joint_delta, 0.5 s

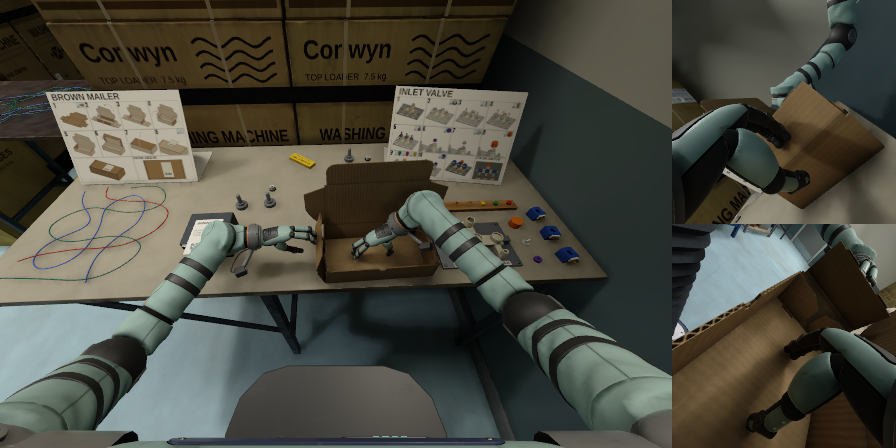R joints 36 25 -30 77 101 -93 -39, 456 -104 893, 1 2 -100, -9 100 2, 81, tips 14 -6 102, 18 89 104, 4 90 105. L joints 22 28 -22 83 132 -70 -65, 443 77 958, 12 -70 -71, -10 70 -71, 40, tips 13 -13 104, 18 -66 105, 3 -66 105. Torso joints 356. Base. Head 0 49. Camera 82 0 1482, 64 0 -77, 0 -100 0

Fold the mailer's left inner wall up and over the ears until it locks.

R503493490484484501500500t502500500i500501500m500500502 L575461436457429518542506t500503500i500496500m500497500
